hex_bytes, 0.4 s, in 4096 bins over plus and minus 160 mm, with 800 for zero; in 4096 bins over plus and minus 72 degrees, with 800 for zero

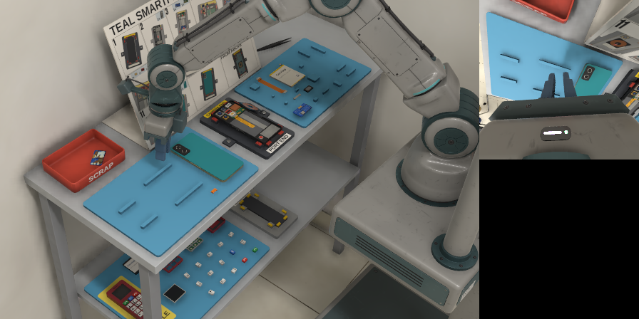R -125 1061 1138, -6 100 1, 26 0 96, 16. Base. Camera 1134, 3 69 72, 100 -4 0

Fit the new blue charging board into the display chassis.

495ABE7CE8007E388CDBA800800800
